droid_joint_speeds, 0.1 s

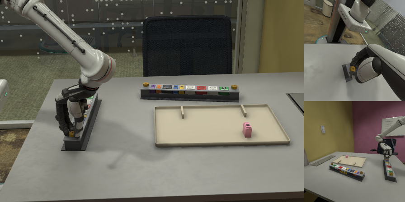R joints 33 41 84 -26 111 159, 477 -247 66, -1 0 -100, -64 77 1, 18, tips 21 46 177, 33 86 178, 9 86 178, -14 61 80, -31 59 72. Torso joints 451. Base. Camera 624 -1525 741, 9 91 -41, 99 -11 -2

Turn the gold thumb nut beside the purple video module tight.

[0.00, 0.00, 0.00, 0.00, 0.00, 0.00, 0.85, 0.000, 0.000, 0.000, -0.001, 0.015, 0.000, 0.001, 0.014, 0.002, 0.000, 0.000, 0.000, 0.000, 0.000, 0.000, 0.000, 0.000, 0.000, 0.00]
